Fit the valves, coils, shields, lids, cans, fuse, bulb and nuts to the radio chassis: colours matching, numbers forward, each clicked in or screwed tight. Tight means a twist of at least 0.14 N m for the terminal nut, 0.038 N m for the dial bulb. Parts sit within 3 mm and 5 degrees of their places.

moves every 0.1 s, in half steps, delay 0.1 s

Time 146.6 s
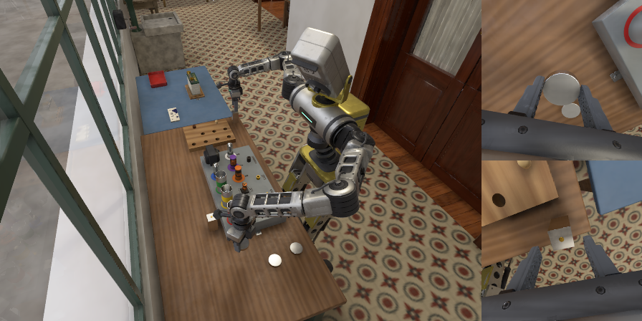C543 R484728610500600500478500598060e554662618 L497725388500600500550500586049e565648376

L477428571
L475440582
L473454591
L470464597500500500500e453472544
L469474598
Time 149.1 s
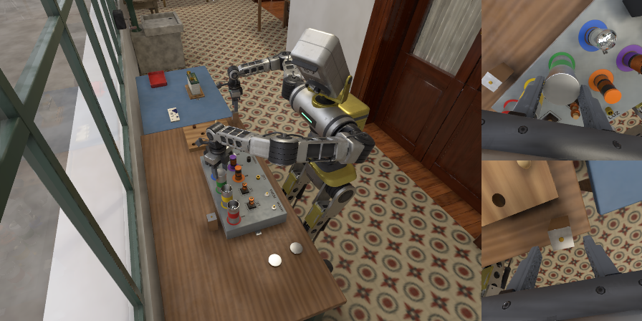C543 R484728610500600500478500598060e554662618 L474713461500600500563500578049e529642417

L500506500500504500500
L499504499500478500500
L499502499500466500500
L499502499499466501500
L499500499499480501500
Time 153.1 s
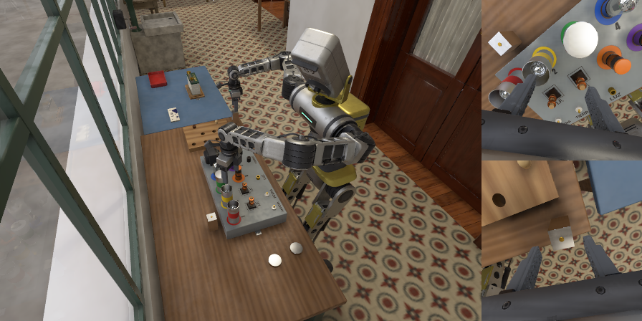C543 R484728610500600500478500598060e554662618 L488706449500600500550500587070e539634404

L576514433e564496431
L576518433
L574520435
L576524436
L574524438
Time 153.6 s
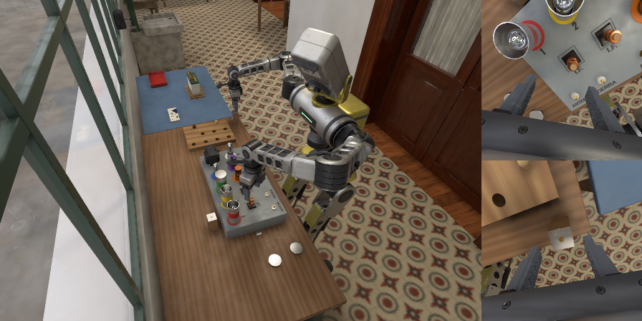C543 R484728610500600500478500598060e554662618 L511711429500600500550500587070e562634382

L573524436
L573528436e590518457
L573532436e595534459
L572534438e596558465
L570540439e600570472
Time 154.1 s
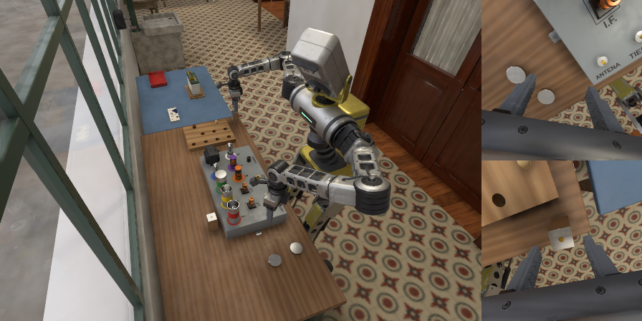C543 R484728610500600500478500598060e554662618 L530719413500600500550500587070e582640372

L568546442e601564483
L563552444e596558495
L554556452
L542560465
L526556477
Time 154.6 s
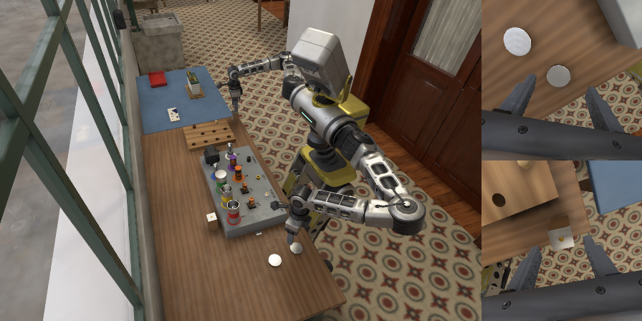C543 R484728610500600500478500598060e554662618 L547733398500600500550500587070e608657368

L513548488
L505538494
L501530499
L500518500
L499506501
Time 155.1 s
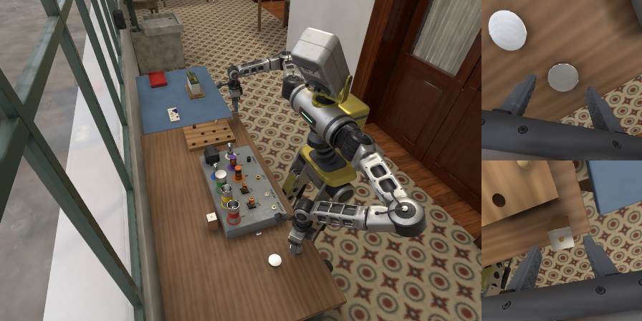C543 R484728610500600500478500598060e554662618 L550744396500600500550500587070e610660369

hold
L500500500
hold
L500506500e500506503
Re501504499 L499518501e497514500
L500528503
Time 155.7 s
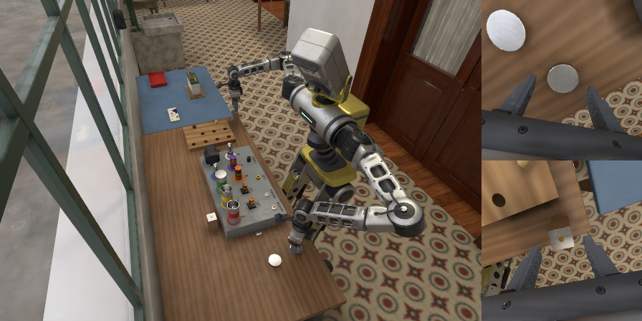C543 R484729610500600500478500598060e555663618 L550745396500600500550500587070e609662368

L500532503
L500528500
L500518500
hold
hold
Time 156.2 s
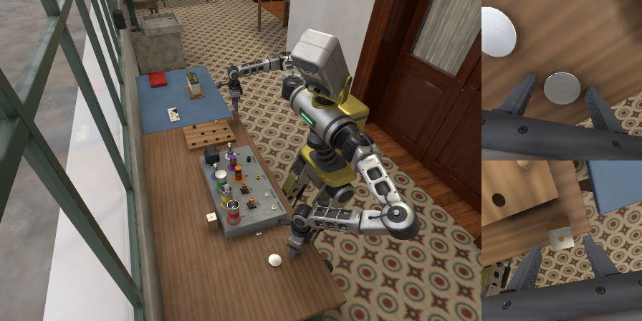C543 R484728610500600500478500598060e555662618 L550752396500600500550500587070e607663368

L500500500500500500460
L500500500500500500460
L500500500500500500460
L500500500500500500490
L500500500500500500490
L500500500500500500490
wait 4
L499482501
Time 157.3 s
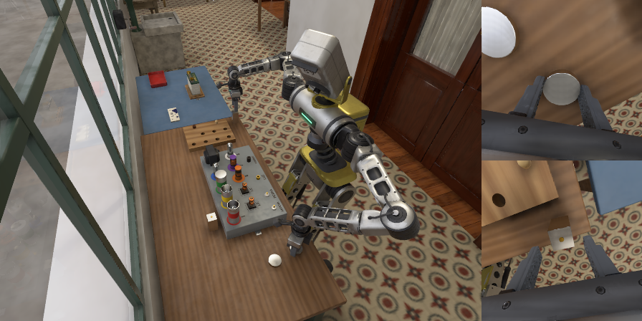C543 R484728610500600500478500598060e554662618 L550752396500600500550500587048e607663368

L493462505
L478442515
L459430528
L443428537
L434432543
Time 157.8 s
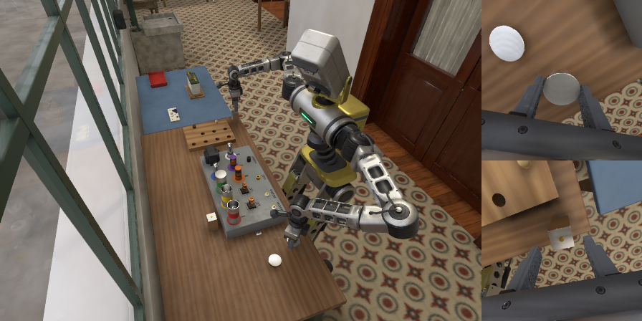C543 R484728610500600500478500598060e554662618 L543738401500600500550500587048e601659368

L429438547
L425442548
L424444550
L422446551
L422448551
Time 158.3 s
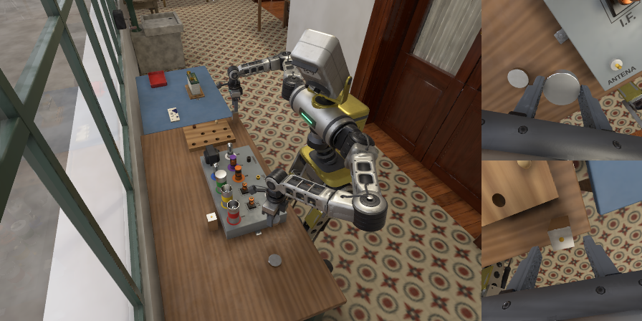C543 R484728610500600500478499598060e554662618 L523721414501600500550500587048e576652371

L422452551
L419454551e419472543
L418456553e422474548
L418460553e428476554
L418466553
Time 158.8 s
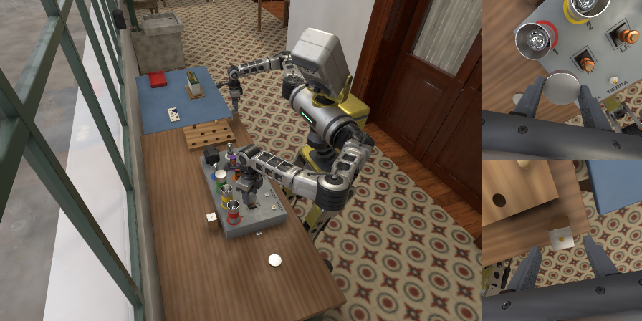C543 R484728610500600500478499598060e554661618 L503709427501600500550500587048e557646381

L422476551
L433492545
L452514530
L471528517
L488530508
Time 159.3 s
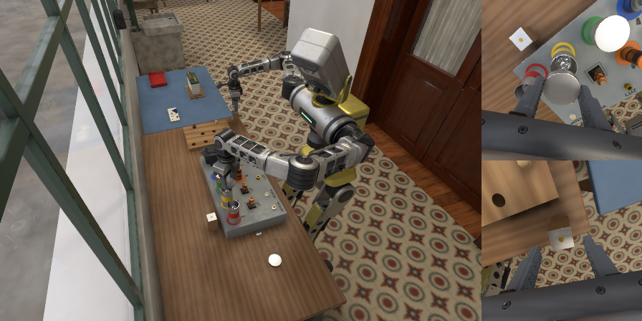C543 R484728610500600500478500598060e554662618 L483705439501600500550500587048e541645396

L496524502
L500514500
L501506499
hold
hold
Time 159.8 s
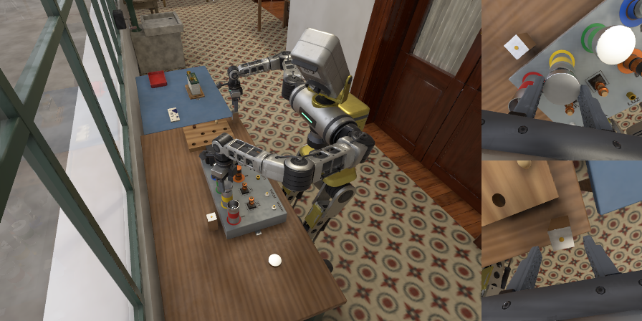C543 R484728610500600500478500598060e554662618 L482711440500600500550500587048e539648397

L500508500
L499514501500504500500
L499514501500516500500
L500510500501530501500
L500506500501536501500
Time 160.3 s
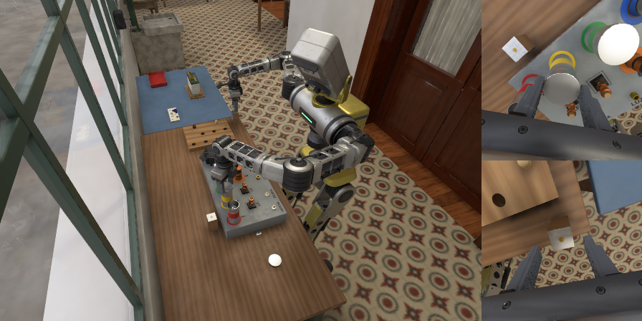C543 R484728610500600500478500598060e554662618 L482713441500600500557500582048e539649397

L500504500500530500500
L501506499499504499500
L501506499499478499500
L500504497500466500500
L500502497500466500500
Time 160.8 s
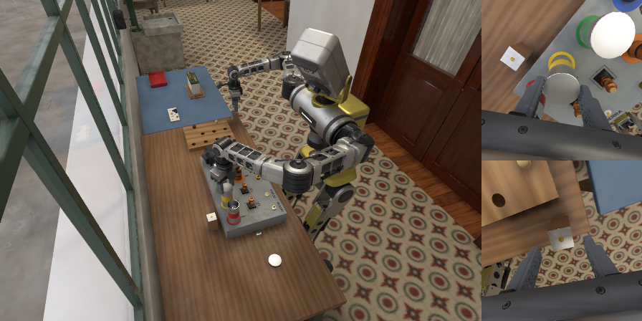C543 R484728610500600500478500598060e554662618 L482714441500600500561500579048e539650397

L500502500500478500500
hold
hold
hold
L500506497
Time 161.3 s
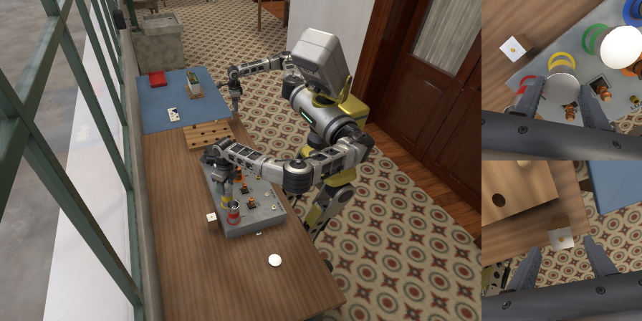C543 R484728610500600500478500598060e554662618 L482715441500600501550500586048e539650397

L501514499
L501518499
L501520499
L501528499499500499500
L500532497
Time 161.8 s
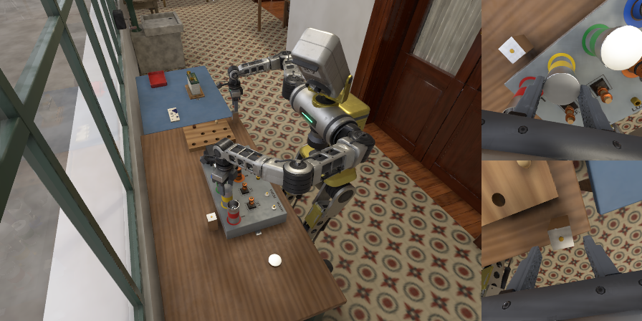C543 R484728610500600500478500598060e554662618 L482716441499600500550500586048e539651397

hold
L501532496
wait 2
L503518497
L503508497
L503500497
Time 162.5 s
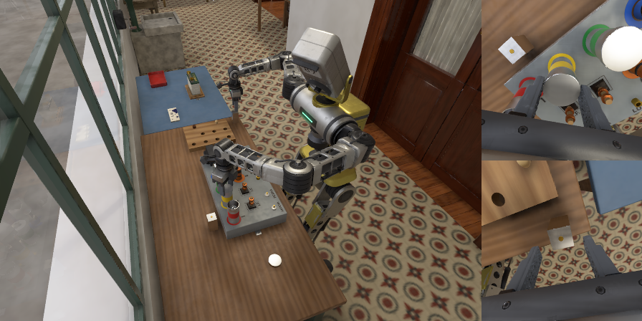C543 R484729610500600500478500598060e554662618 L481716441499600500550500587048e539651397

L500496497
hold
hold
hold
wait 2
L501496499500500500522
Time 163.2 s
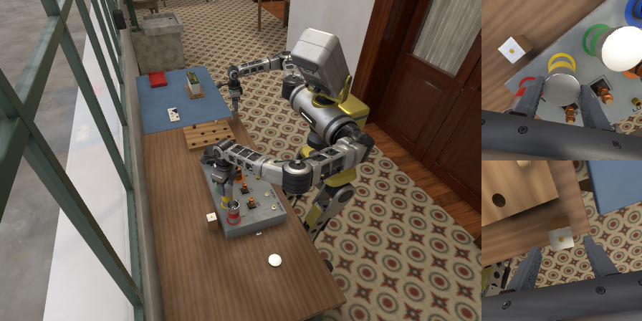C543 R484728610500600500478500598060e554662618 L481716441499600500550500586048e539651397

hold
hold
L500500500
L500490500
L501470499
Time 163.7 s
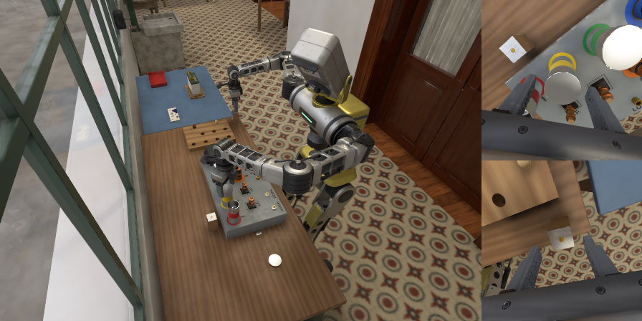C543 R484728610500600500478500598060e554662618 L482715440499600500550500587070e539650397

L513458485
L532458461501498499500
L548474441501496499500e551480449
L557498430500494500500
L561516426499494499500
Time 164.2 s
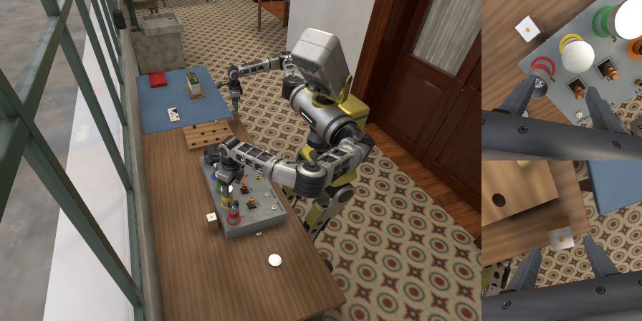C543 R484728610500600500478500598060e554661618 L491707429499600500548500588070e550645386

L558526426499494499500
L558532426500494500500
L558534429500494500500
L558536429500494500500
L557538430499494499500
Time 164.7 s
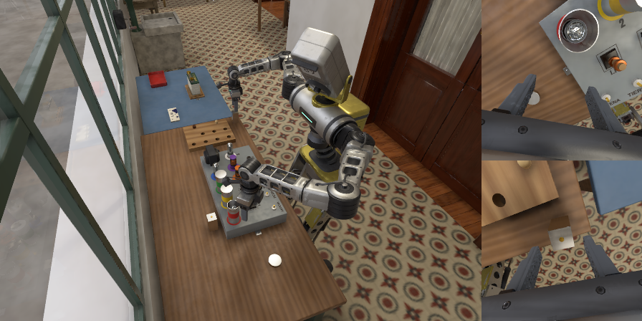C543 R484728610500600500478500598060e554662618 L508716408499600500543500590070e570651373

L556540432500492497500e571516475
L554544433501492499500e568516481
L551548433500494500500
L552554436500496500500
L544556445500496500500
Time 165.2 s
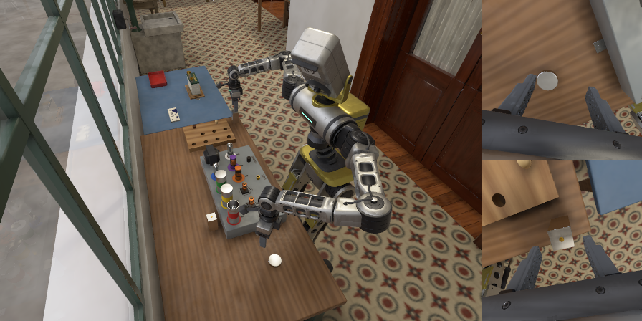C543 R484728610500600500478500598060e554662618 L523729390500600501537499593070e590656368

L532556459499496499500
L521552473499496499500
L512544487
L504534496
L500528500
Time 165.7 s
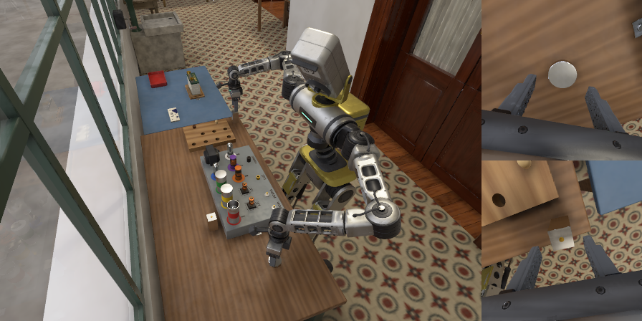C543 R484728610500600500478500598060e554662618 L528742383500600500535500594070e594661368

L500518500
hold
L500502500
hold
hold
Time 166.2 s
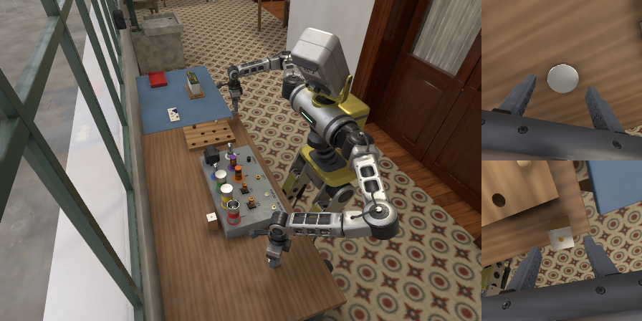C543 R484728610500600500478500598060e554662618 L528744383500600500535500594070e593662368

L499512501
L500524503
L500532503
L500532500
L500522500e492500500
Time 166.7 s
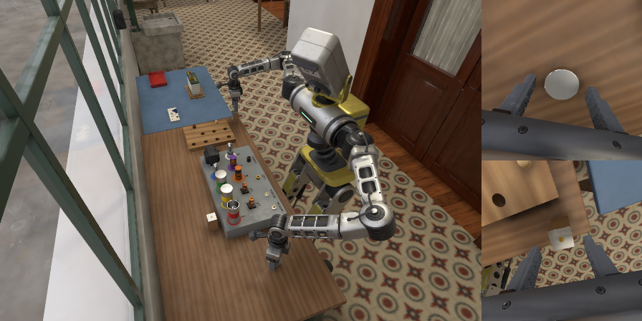C543 R484728610500600500478500598060e554662618 L528750384501600500535500594070e591663368

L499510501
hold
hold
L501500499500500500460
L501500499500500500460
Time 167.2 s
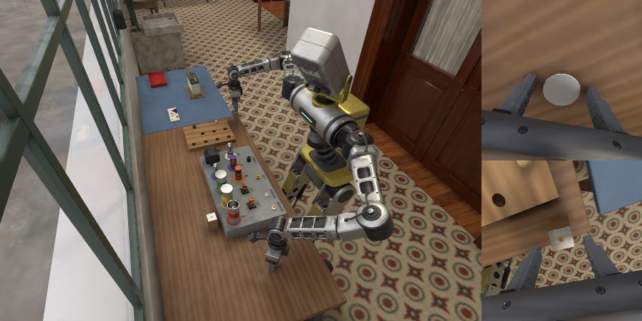C543 R484728610500600500478500598060e554661618 L528752384500600500535500594056e590663368

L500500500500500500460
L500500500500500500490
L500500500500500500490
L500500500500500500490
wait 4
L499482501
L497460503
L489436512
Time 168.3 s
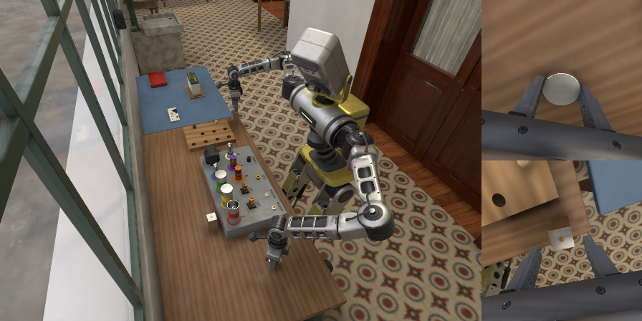C543 R484728610500600500478500598060e554661618 L528749384500600500535500594049e590663368

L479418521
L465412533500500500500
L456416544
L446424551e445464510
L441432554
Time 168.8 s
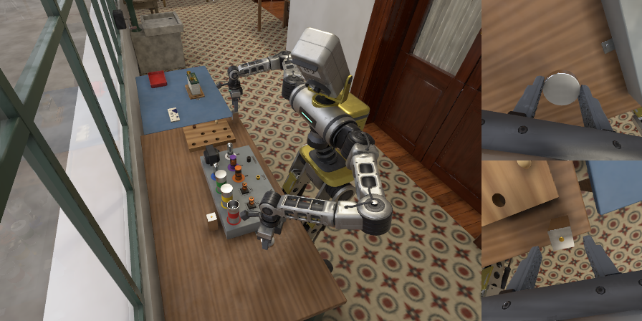C543 R484728610500600500478500598060e554661618 L519727392500600500535500594049e587657368

L438436557
L435442560
L433446563
L433450563
L435458560
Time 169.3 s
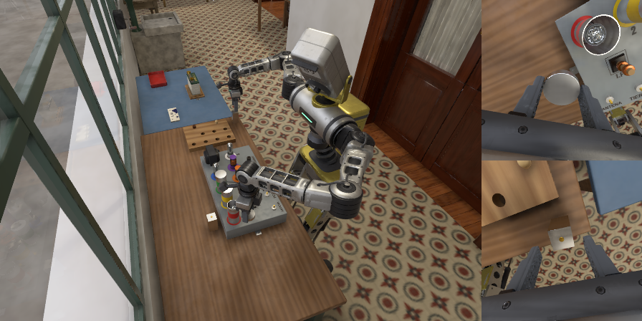C543 R484728610500600500478500598060e554662618 L500709411500600500535500594049e563647377

L442472556
L457496542
L472516526
L485524511
L497524503
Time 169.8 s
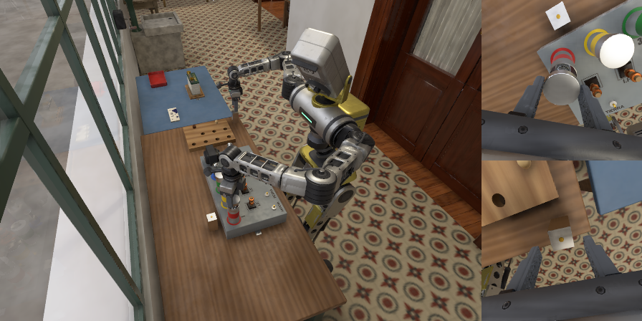C543 R484728610500600500478500598060e554662618 L489708420500600500535500594049e552646384

L500514500
hold
hold
hold
L500510500
L500518500500502500500
